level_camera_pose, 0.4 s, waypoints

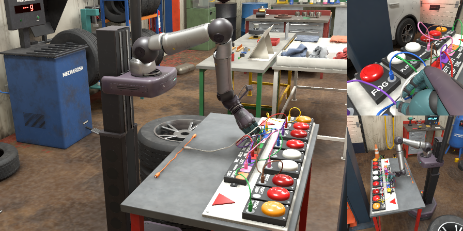R 367 694 1740, 62 79 1, 5 -3 -100, 0, tips 16 35 125, 16 57 126, 7 44 70, -10 41 62, -21 40 57. Base. Camera 764, -1 33 94, 100 2 0
R592674685562579501505497400000t500500500i500500500m500500500r500500500l500500500 B500500500

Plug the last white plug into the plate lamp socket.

R588671685561579503505500400013t499492500i499509500m499500504r500499503l500500502
